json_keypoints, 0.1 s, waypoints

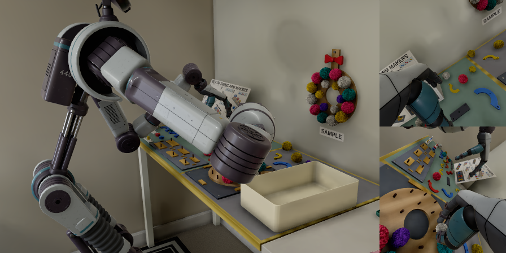R 578 -167 64, 24 -7 -97, 26 97 0, 17, tips 22 39 153, 34 75 154, 9 78 154. L 641 173 151, 0 1 -100, -100 0 0, 119, tips 21 14 152, 30 -130 154, 6 -130 154. Base. Camera -213 -1273 620, 42 86 -29, 89 -45 -5
{"right": {"points": [548.7, -159.2, 179.9, 573.1, -185.3, 63.8, 582.6, -149.2, 63.7], "thumb": [21.9, 38.6, 152.9], "index": [33.7, 75.1, 154.4], "middle": [9.4, 77.5, 154.0]}, "left": {"points": [640.8, 171.8, 270.7, 571.4, 172.6, 150.7, 710.4, 172.6, 150.8], "thumb": [21.4, 13.6, 151.9], "index": [29.9, -129.6, 153.6], "middle": [5.8, -130.1, 154.5]}, "base": [0.0, 0.0, 0.000]}

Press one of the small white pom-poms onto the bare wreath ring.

{"right": {"points": [547.8, -159.1, 178.9, 574.0, -178.4, 62.9, 579.9, -156.4, 62.8], "thumb": [21.9, 46.8, 150.9], "index": [32.8, 69.8, 152.7], "middle": [8.4, 73.8, 152.9]}, "left": {"points": [640.4, 172.3, 271.6, 570.9, 172.3, 151.6, 709.9, 172.3, 151.5]}, "base": [-0.2, -0.4, 0.000]}
